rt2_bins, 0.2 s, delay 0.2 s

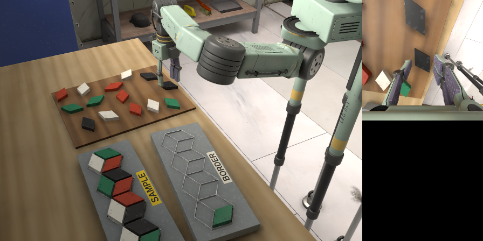R 592 -203 46, 0 0 -100, -89 -46 0, 50. Camera 785 835 712, -17 -76 -63, -97 23 0

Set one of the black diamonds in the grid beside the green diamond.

0 129 128 126 128 128 128 149
